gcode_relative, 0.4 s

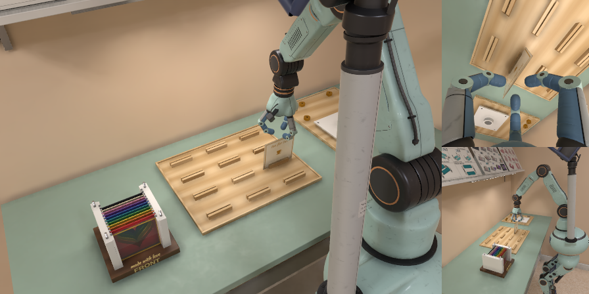R 428 -38 144, 0 1 -100, 100 1 0, 35, tips 0 -26 133, 22 13 133, -22 13 132. Base. Camera -340 584 876, 69 -37 -62, -49 -87 -4

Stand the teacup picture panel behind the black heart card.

G91 G1 X0.0 Y-3.5 Z-0.9 A0.0 B0.0 C0.0 S35.0
